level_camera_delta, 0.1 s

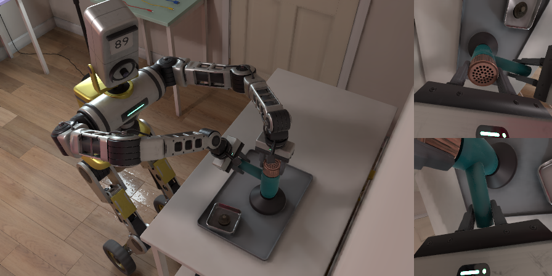R 95 1080 884, 56 82 14, -51 47 -72, 34. L 182 1015 823, 0 100 0, -87 0 50, 57. Base. Camera 2007, -2 73 69, 100 3 0

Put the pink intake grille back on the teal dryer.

R500500500500500500490 L500502500500555500489 B500500500
